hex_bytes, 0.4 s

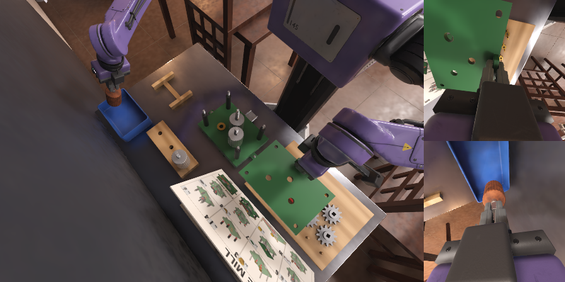R -375 563 420, -45 90 2, -71 -34 -62, 9. L 204 524 121, 0 100 0, 77 -1 64, 10. Base. Camera 736, -6 93 35, 100 6 0

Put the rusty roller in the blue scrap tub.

8E671D9F1800800800FF0800800800800800800FFF800800800
